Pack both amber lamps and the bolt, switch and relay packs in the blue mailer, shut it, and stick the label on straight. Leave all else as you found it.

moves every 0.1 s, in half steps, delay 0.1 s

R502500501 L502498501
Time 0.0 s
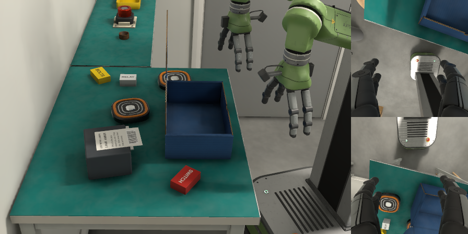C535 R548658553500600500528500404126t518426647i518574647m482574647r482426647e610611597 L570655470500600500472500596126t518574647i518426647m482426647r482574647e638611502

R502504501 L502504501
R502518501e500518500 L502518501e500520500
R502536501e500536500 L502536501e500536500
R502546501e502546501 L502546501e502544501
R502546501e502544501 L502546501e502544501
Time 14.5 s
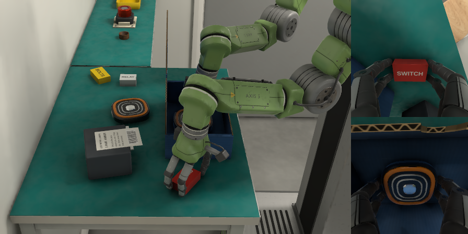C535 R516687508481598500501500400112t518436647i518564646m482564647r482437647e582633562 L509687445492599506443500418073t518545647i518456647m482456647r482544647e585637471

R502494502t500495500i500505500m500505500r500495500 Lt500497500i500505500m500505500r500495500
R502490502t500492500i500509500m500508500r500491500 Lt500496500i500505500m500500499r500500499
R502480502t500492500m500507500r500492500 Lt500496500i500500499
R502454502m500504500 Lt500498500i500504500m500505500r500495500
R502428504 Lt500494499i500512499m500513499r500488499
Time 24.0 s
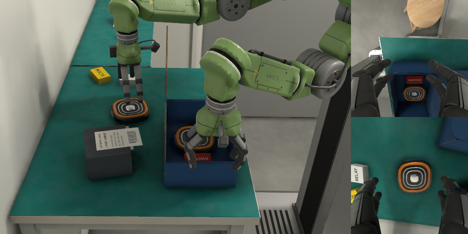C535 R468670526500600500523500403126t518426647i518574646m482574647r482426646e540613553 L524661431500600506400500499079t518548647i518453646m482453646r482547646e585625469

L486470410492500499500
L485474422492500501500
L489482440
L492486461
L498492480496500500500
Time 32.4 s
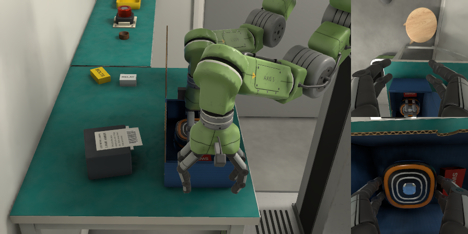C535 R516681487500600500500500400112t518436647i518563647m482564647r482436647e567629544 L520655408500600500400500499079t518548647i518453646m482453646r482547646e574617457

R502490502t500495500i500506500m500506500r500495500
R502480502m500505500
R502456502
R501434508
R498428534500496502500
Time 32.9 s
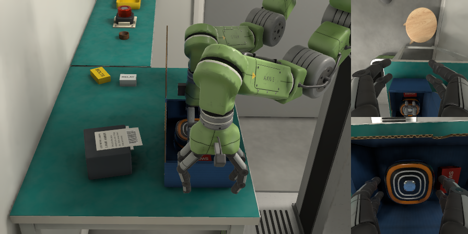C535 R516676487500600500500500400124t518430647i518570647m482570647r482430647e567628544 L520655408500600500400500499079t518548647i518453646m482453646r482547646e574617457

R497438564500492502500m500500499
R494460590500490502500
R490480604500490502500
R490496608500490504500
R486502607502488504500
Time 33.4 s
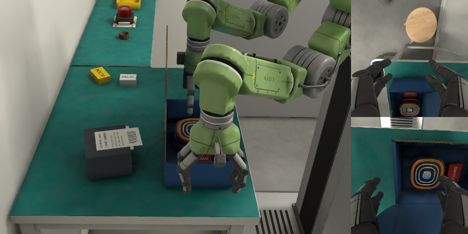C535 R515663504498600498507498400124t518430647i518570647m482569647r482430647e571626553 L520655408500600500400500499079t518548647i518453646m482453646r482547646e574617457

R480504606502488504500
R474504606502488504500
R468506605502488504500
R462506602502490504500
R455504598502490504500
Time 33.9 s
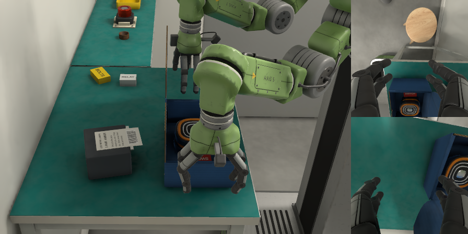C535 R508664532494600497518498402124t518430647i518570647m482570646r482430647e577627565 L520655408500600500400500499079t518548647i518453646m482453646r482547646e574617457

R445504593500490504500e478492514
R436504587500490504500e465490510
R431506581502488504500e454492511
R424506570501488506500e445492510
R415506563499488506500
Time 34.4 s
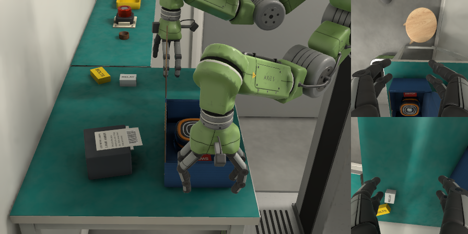C535 R493665555492600495528498404124t518430647i518570647m482570646r482430647e571626569 L520655408500600500400500499079t518548647i518453646m482453646r482547646e574617457

R408506552499488506500
R405506544499488508500
R401508535499486508500
R400508529499486508500
R399508525499486508500
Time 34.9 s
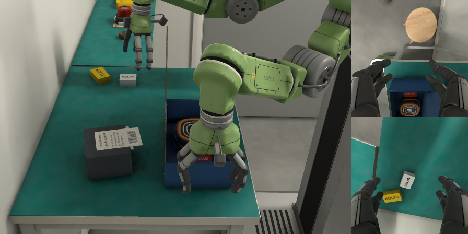C535 R465668569488599492540498409124t518430647i518570647m482570646r482430647e546620573 L520655408500600500400500499079t518548647i518453646m482453646r482547646e574617457

R401508523499488508500
R409506518499488506500
R422506515499490506500
R444504512501492506500
R467500506
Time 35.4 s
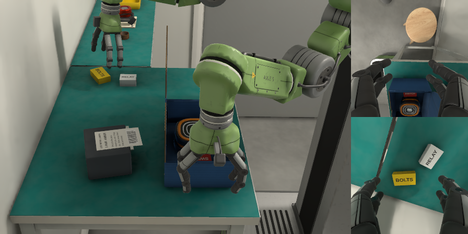C535 R442670574486598490550499413124t518430647i518570647m482570646r482430647e529609576 L520655408500600500400500499079t518548647i518453646m482453646r482547646e574617457

R486498502500498504500
R498498500
hold
hold
R502528500t500503500i500498500m500497500r500502500
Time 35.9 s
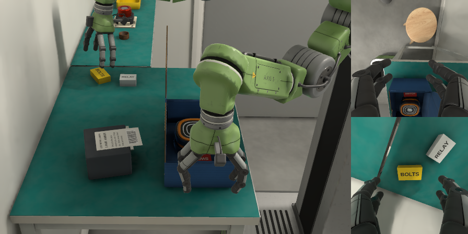C535 R438670575484598490552500414124t518430647i518570647m482570646r482430647e525606576 L520655408500600500400500499079t518548647i518453646m482453646r482547646e574617457

R502556500t500508500i500492500m500491500r500508500
R502566500t500512500i500489500m500488500r500511500
R502560500t500510500i500489500m500488500r500511500
R502546500t500507500i500490500m500495500r500510500
R502528500t500504500i500496500m500495500r500504500
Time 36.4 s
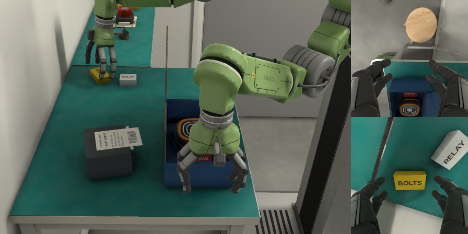C535 R438684575484598490552500414099t518443647i518558647m482556646r482442647e523607576 L520655408500600500400500499079t518548647i518453646m482453646r482547646e574617457

Rt500504500i500496500r500504500
R504502500t500497500i500495500m500492500r500505500
Rt500497499i500499499m500499500r500501499
Rt500500499m500500501
Rt500507500i500494500m500493500r500506500
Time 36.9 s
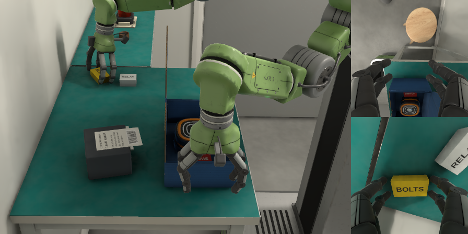C535 R437687575484598490552500414092t518443647i518552647m482551647r482448647e523607576 L520655408500600500400500499079t518548647i518453646m482453646r482547646e574617457

Rt500506500i500494500m500495500r500506500
R504500500t500506500i500494500r500506500
Ri500495500m500495500r500505500
R504502502t500503500i500495500r500505500
Rt500503500i500495500m500495500r500505500
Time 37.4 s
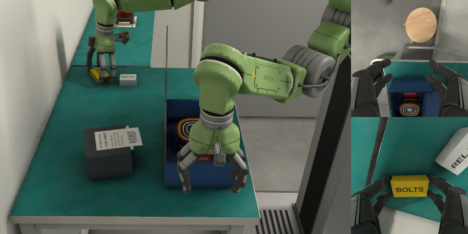C535 R438687575484598490551500414079t518451646i518546646m482546647r482454646e523607576 L520655408500600500400500499079t518548647i518453646m482453646r482547646e574617457

R502500502t500504500i500495500m500501500r500501500
Rt500504500i500494500m500501500
Rt500504500i500499500
Rt500501500
Rt500504500i500492500m500493500r500507500
R504500500t500509499i500484499m500486499r500514499
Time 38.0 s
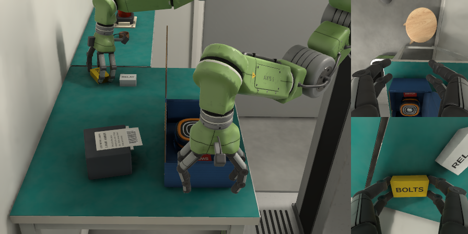C535 R437687575484598490551500414073t518456646i518545646m482545647r482456646e522606576 L520655408500600500400500499079t518548647i518453646m482453646r482547646e574617457

Rt500513499i500479498m500481498r500519498
hold
Rt500511499
Ri500481498
R504496502
R510470499
R521444494500502502500
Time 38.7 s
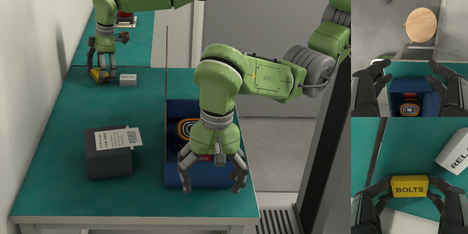C535 R438687575484598490551500414069t518458646i518543646m482543647r482458647e523607576 L520655408500600500400500499079t518548647i518453646m482453646r482547646e574617457

R552440486500504500500
R585448475500506500500
R602460469500506500500
R606468468500506498500
R604474465500508498500
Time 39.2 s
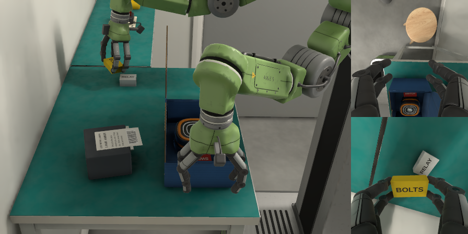C535 R453674570482598491548501412069t518458646i518543646m482543647r482458647e541620574 L520655408500600500400500499079t518548647i518453646m482453646r482547646e574617457

R601476461500510498500
R598478455498510498500
R596478448498510498500
R595480442498512498500
R592480436498514498500
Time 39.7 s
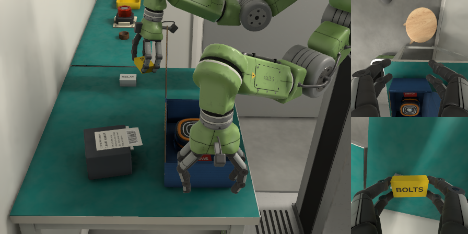C535 R482667557481598493539501408069t518458646i518543646m482543647r482458647e569629569 L520655408500600500400500499079t518548647i518453646m482453646r482547646e574617457

R586482429500516498500
R579486422500516498500
R572488415498516498500
R565488409498516498500e521496492
R557490404498516498500e508494487
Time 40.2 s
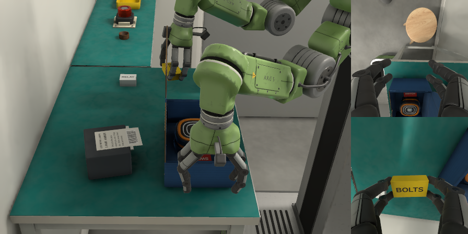C535 R501664539481598496526501404069t518458646i518543646m482543647r482458647e580630568 L520655408500600500400500499079t518548647i518453646m482453646r482547646e574617457

R549494401498514498500e494498479
R538498396498514500500e481500468
R530498395498516500500e477494457
R526498392498516500500
R522498394498514500500
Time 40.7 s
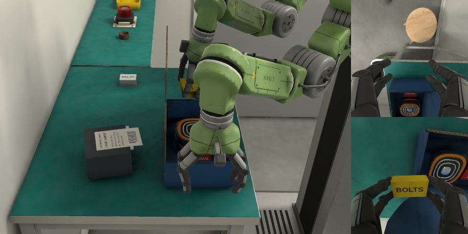C535 R513662512480598499512501401069t518458646i518543646m482543647r482458647e579629561 L520655408500600500400500499079t518548647i518453646m482453646r482547646e574617457

R519498403498512500500
R517498417498510500500
R513498441498508500500
R508498465
R504498484498502500500
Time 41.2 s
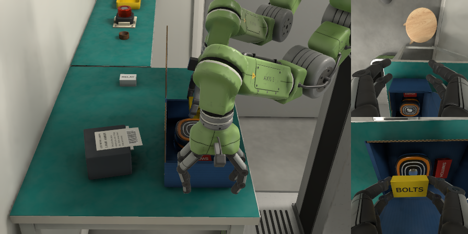C535 R517663488481598501500501400069t518458646i518543646m482543647r482458647e572626546 L520655408500600500400500499079t518548647i518453646m482453646r482547646e574617457

hold
R502498502498500500500
hold
R502504502
R500526502
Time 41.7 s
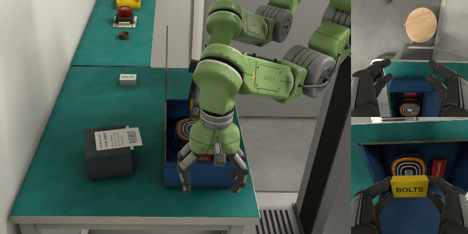C535 R517663486481598500500500400069t518458646i518543646m482543647r482458647e572626545 L520655408500600500400500499079t518548647i518453646m482453646r482547646e574617457

R500548502
R502552502
R502542502
R502528502
R502516502
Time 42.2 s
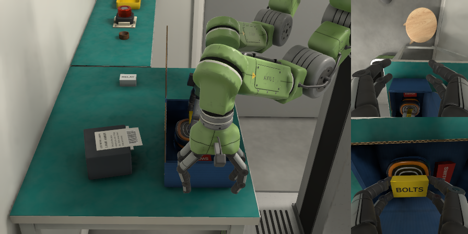C535 R517673486481598501500500400069t518458646i518543646m482543647r482458647e573630547 L520655408500600500400500499079t518548647i518453646m482453646r482547646e574617457

R502506502
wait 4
R502500502
hold
hold
R502502502t500505500i500491500m500491500r500509500
Rt500499500i500499500m500499500r500500501
Ri500501500m500501500r500499500
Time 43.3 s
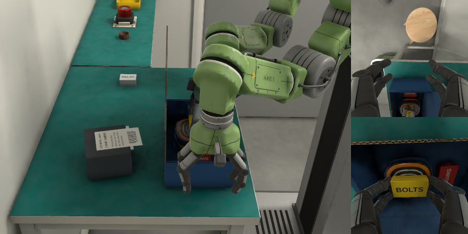C535 R517676486481598500500500400070t518457647i518543646m482544647r482457647e574631547 L520655408500600500400500499079t518548647i518453646m482453646r482547646e574617457

R502500502t500499500i500502500m500502500r500499500
R502498502t500499500i500502500m500502500r500499499
R502496502t500498500i500503500m500503500r500498500
R502490502t500494500i500506500m500506500r500494500
R502480502t500495500i500505500m500504500r500495500
R501458506500498500500i500503500
R500442518500494500500
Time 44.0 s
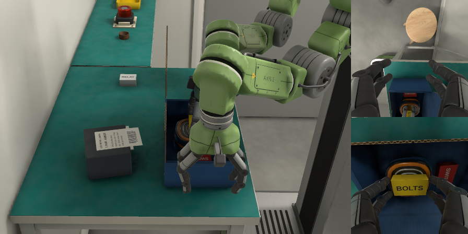C535 R517674487481598500500500400083t518451647i518550646m482550647r482451647e573630547 L520655408500600500400500499079t518548647i518453646m482453646r482547646e574617457

R496446552502482498500
R492462586504468496500
R488478603504462496500
R484488607504458496500
R474494604506454497500
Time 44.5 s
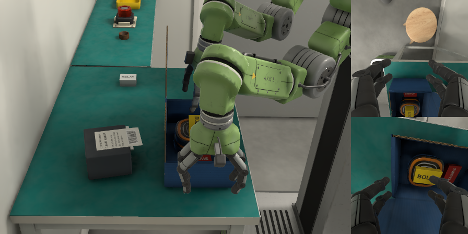C535 R515662505483599497524501403084t518450647i518550646m482550647r482450647e577628558 L520655408500600500400500499079t518548647i518453646m482453646r482547646e574617457

R465498601507452495500
R455502598507450495500
R445504593507448495500
R438508588506446497500
R434508583506446497500
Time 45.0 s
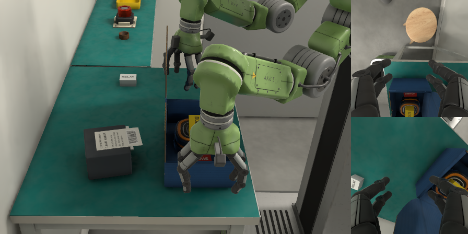C535 R503662530490599495565503424084t518450647i518550646m482550647r482450647e574625565 L520655408500600500400500499079t518548647i518453646m482453646r482547646e574617457

R429510581506446497500
R427512576506448497500
R424512572506450497500
R422514570506452499500
R418516565506454499500
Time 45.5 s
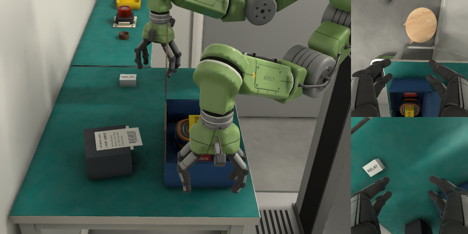C535 R486665549496600496591502459084t518450647i518550646m482550647r482450647e562620566 L520655408500600500400500499079t518548647i518453646m482453646r482547646e574617457

R419518561504456498500
R428516554504462498500
R443512546504468500500
R460508530504478500500
R476504517502488502500
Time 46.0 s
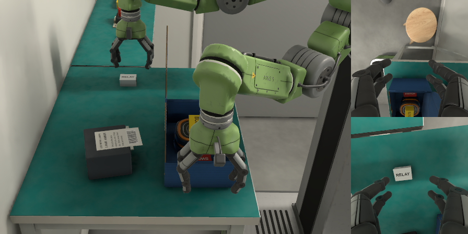C535 R465670565501600499600499498084t518450647i518550646m482550647r482450647e541612570 L519655408500600500400500499079t518548647i518453646m482453646r482547646e574617457

R491500509500494502500
hold
hold
hold
hold
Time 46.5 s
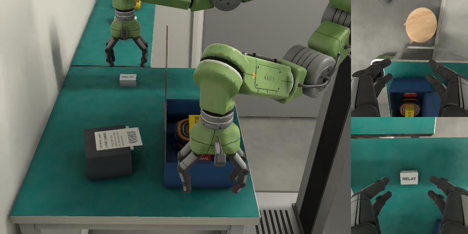C535 R463670567500600499600500502084t518450647i518550646m482550647r482450647e540612570 L520655408500600500400500499079t518548647i518453646m482453646r482547646e574617457

hold
R500500500
hold
hold
R502498500
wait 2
R502526500t500507500i500494500m500496500r500505500
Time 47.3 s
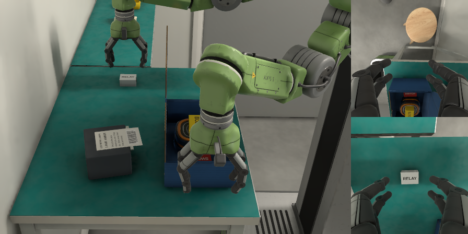C535 R462671566500600499600500502084t518450647i518550646m482550647r482450647e539612570 L520655408500600500400500499079t518548647i518453646m482453646r482547646e574617457

R502556500502500500500
R502568500t500505500i500494500m500495500r500505500
R502562500t500501500i500496500m500495500r500504500
R502544502
R504528502t500501500
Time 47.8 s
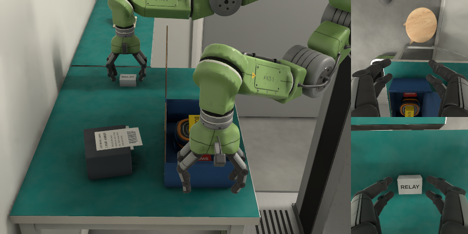C535 R462685566501600500600499502071t518456647i518544646m482544647r482456647e539615570 L520655408500600500400500499079t518548647i518453646m482453646r482547646e574617457

R504512502t500503500i500494500m500494500r500507500
Rt500501500i500499500m500499500r500501500
R502498500i500501500
Rm500502500
Rt500503500i500497500m500497500r500503500
Rt500505500i500495500m500495500r500505500
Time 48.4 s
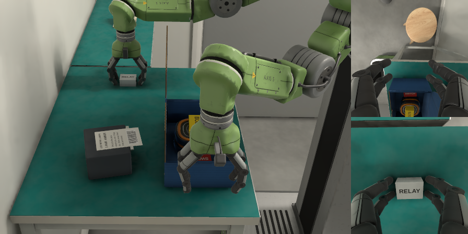C535 R462687566500600500600500502068t518458647i518542646m482542647r482458647e539617570 L520655408500600500400500499079t518548647i518453646m482453646r482547646e574617457

R502500500t500505500
Rt500505500i500495500m500495500r500505500
R502502502t500505500i500495500m500495500r500505500
Rt500505500i500495500m500495500r500505500
Rt500505500i500495500m500495500r500505500
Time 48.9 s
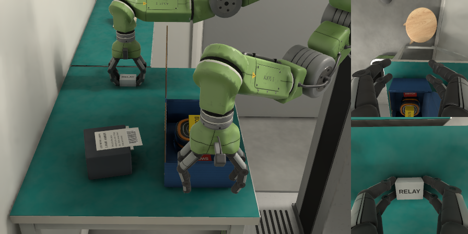C535 R462688566500600500600500502054t518465647i518535646m482535647r482465647e539617570 L520655408500600500400500499079t518548647i518453646m482453646r482547646e574617457

Rt500502499i500497500m500496499r500503499
Rt500506499i500490499m500490498r500510498
Rt500511497i500484496m500483496r500516496
R502498500t500512497i500483496m500482496r500518496
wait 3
R504494500t500511498
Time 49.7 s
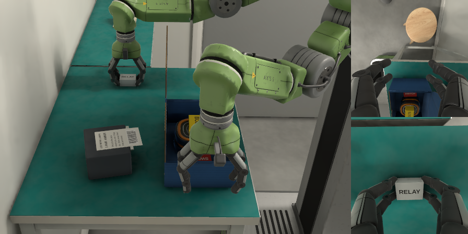C535 R462688566500600500600500502049t518468646i518533646m482533646r482468646e539617570 L520655408500600500400500499079t518548647i518453646m482453646r482547646e574617457

R510470499
R521448494
R552448484
R582460473
R598472467
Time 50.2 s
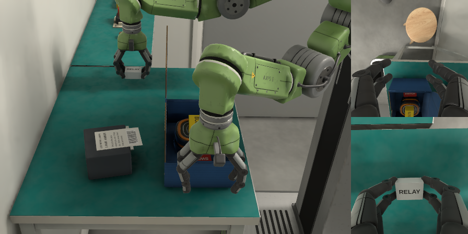C535 R470679564499600500600501502049t518468646i518533646m482533646r482468646e545618569 L519655408500600500400500499079t518548647i518453646m482453646r482547646e574617457

R601478463
R599482459
R596482454
R591482446
R587480439498502498500
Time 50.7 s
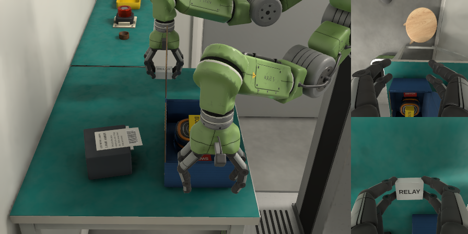C535 R495673552499600501600501502049t518468646i518533646m482533646r482468646e569623568 L520655408500600500400500499079t518548647i518453646m482453646r482547646e574617457

R582478433
R575478426
R565478419
R556480412
R545480404
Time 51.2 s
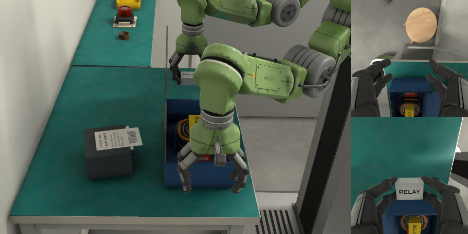C535 R516666530499600500600501501049t518468646i518533646m482533646r482468646e582622566 L520655408500600500400500499079t518548647i518453646m482453646r482547646e574617457

R535484401
R525488398
R518490395
R508490394e464478444 Le500502500
R500494393498502500500
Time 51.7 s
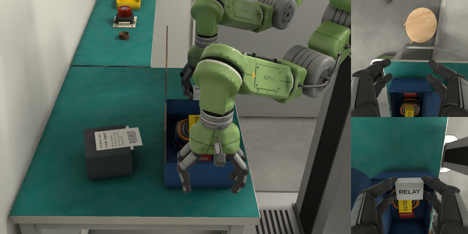C535 R521663503500600501600500501049t518468646i518533646m482533646r482468646e574620555 L520655408500600500400500499079t518548647i518453646m482453646r482547646e574617457

R496496395
R492498394
R490496394
R489496396
R490496406
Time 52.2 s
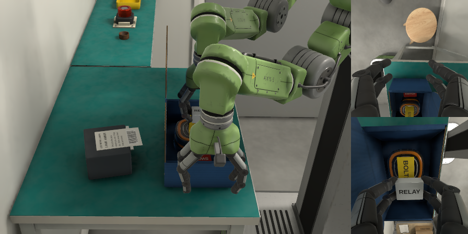C535 R519663477500600501600500500049t518468646i518533646m482533646r482468646e566616539 L520655408500600500400500499079t518548647i518453646m482453646r482547646e574618457

R491496420
R494498445
R498498468
R500498486
hold
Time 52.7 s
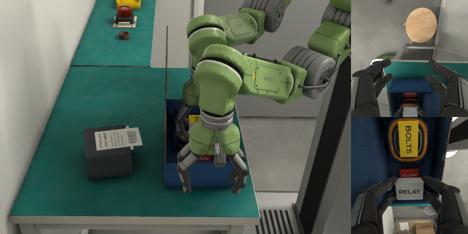C535 R517662461500600500600500500049t518468646i518533646m482533646r482468646e560609525 L520655408500600500400500499079t518548647i518453646m482453646r482547646e574618457

hold
hold
hold
hold
R502524502e498520498
R500550502e498526500
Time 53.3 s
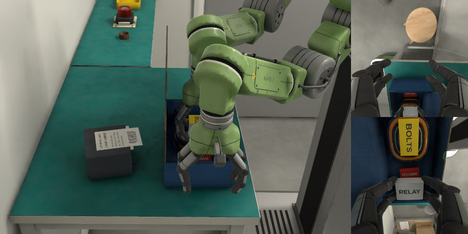C535 R517663460500600500600500500049t518468646i518533646m482533646r482468646e560609524 L520655408500600500400500499079t518548647i518453646m482453646r482547646e574617457

R500560502
R500556502
R504550504
R502536502
R502522500
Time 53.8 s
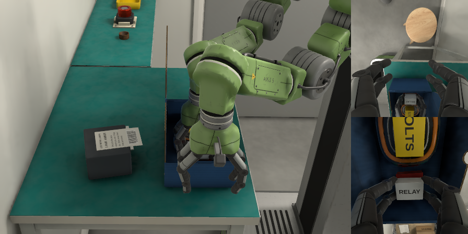C535 R516678461500600500600500500049t518468646i518533646m482533646r482468646e560615525 L520655408500600500400500499079t518548647i518453646m482453646r482547646e573618457

R502516502
hold
hold
hold
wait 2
R504498504
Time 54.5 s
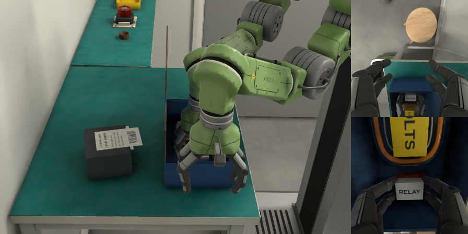C535 R516681460500600500600500500049t518468646i518533646m482533646r482468646e560616525 L520655408500600500400500499079t518548647i518453646m482453646r482547646e573618457

hold
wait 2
Rt500506499i500492499m500491499r500508499 Lt500494500i500506500m500506500r500494500
R502500502t500501500i500499500m500499500r500501500 Lt500488500i500511500m500511500r500488500
Rt500499500i500501500m500501500r500499500 Lt500488500i500512500m500512500r500488500
R502496502t500498500i500501500m500501500r500499500 Lt500488500i500512500m500512500r500488500
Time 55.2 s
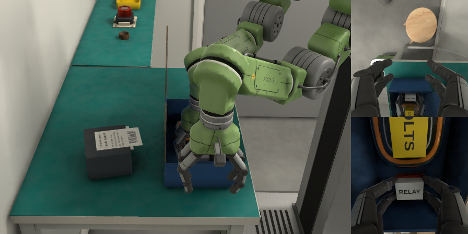C535 R517681461500600500600500500051t518467646i518534646m482534647r482467646e560617525 L520655408500600500400500499069t518542647i518458646m482458646r482542646e573618457

Rt500498500i500502500m500502500r500498500 Lt500489500i500512500m500512500r500488500
R502494500t500498500i500502500m500502500r500498500 Lt500497500i500504500m500504500r500495500
R502490502t500495500i500505500m500505500r500495500 Lt500493498i500510498m500510498r500489498
R502480502 Lt500497500i500504500m500503500r500497500
R502456502 Lt500496499i500505499m500505499r500496499
